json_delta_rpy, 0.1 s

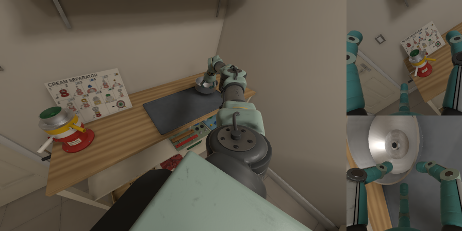R 370 -887 132, 21 -42 -88, -39 79 -47, 46, tips 0 -31 147, 27 16 147, -27 15 147. L 440 185 518, 80 -60 -9, -60 -80 3, 142, tips 0 82 147, 71 -41 147, -71 -41 147. Base. Head -52 45. Camera 74 -66 617, 43 -55 -71, -79 -62 0

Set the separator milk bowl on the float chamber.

{"right": {"position": {"x": 0.0, "y": -0.9, "z": -10.0}}}
